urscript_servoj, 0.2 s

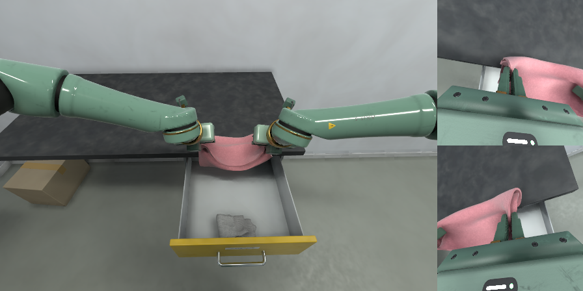R joints 99 37 -113 112 -152 71 76, 539 -141 930, 55 8 -83, -4 -99 -12, 9. L joints 105 21 -120 103 -146 64 86, 550 56 930, 55 -12 -83, -2 -99 14, 6. Torso joints 332. Base. Head 0 49. Camera 146 0 1366, 66 0 -75, 0 -100 0
servoj([1.7346, 0.6468, -1.9767, 1.9480, -2.6544, 1.2360, 1.3268]) # right
rq_move(235) # right
servoj([1.8285, 0.3609, -2.0948, 1.8037, -2.5512, 1.1186, 1.4977]) # left
rq_move(242) # left
set_torso([0.332])
set_base([0.000, 0.000, 0.0000])
set_head([0.0020, 0.8516])

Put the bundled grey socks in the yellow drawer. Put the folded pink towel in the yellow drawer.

servoj([1.7374, 0.7345, -2.0201, 2.0851, -2.6765, 1.2211, 1.3341]) # right
rq_move(243) # right
servoj([1.8284, 0.3250, -2.1104, 1.9288, -2.6074, 1.2279, 1.6344]) # left
rq_move(248) # left
set_head([0.0030, 0.8520])
